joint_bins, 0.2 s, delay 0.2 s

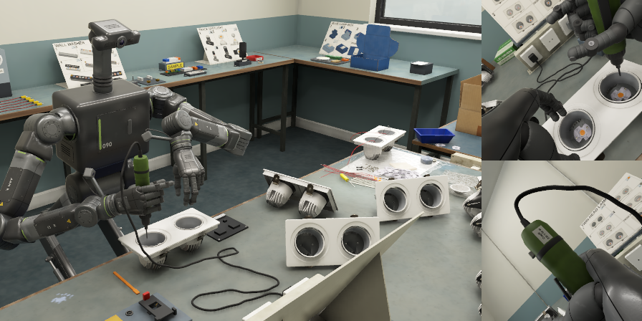R joints 21 40 -21 119 44 -2 80, 510 -125 1014, 30 94 15, 88 -33 35, 44, tips 17 5 124, 15 83 126, 6 45 79, -10 40 76, -24 40 71. L joints 77 20 -64 117 47 -97 66, 456 -19 920, -2 -9 -100, -96 28 0, 57, tips 15 -10 125, 23 -82 125, 6 -83 125, -10 -40 66, -21 -39 60. Torso joints 211. Base. Camera 1492 -877 1572, -63 68 -37, 73 69 1

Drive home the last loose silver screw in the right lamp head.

129 127 130 129 128 125 129 158 127 130 128 128 129 128 128 127 127 128 129 126 128 129 125 128 128 128 128 128 128 128 153 128 128 128 128 128 128 128 128 128 128 128 128 128 128 128 128 128 128 128
